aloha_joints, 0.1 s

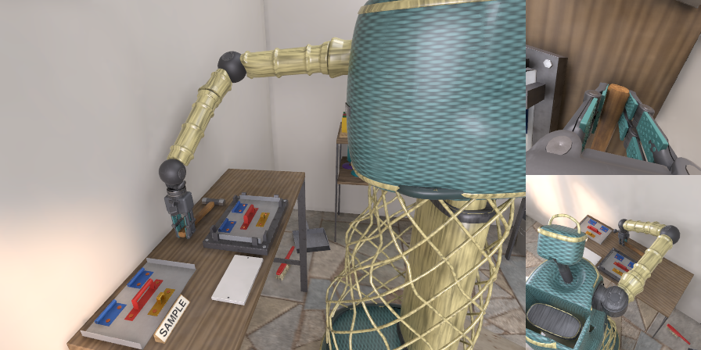R joints 91 19 54 88 -87 -55 -10, 756 -25 35, 0 -1 -100, 98 -22 0, 28. Torso joints 809. Base. Camera 383 908 664, 8 -91 -41, -100 -5 -8
[1.592, 0.340, 0.937, 1.533, -1.521, -0.957, -0.178, 0.25, 0.809, 0.000, 0.000, 0.000]

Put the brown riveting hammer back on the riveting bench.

[1.565, 0.335, 0.940, 1.513, -1.536, -0.948, -0.180, 0.00, 0.810, 0.000, 0.000, 0.000]
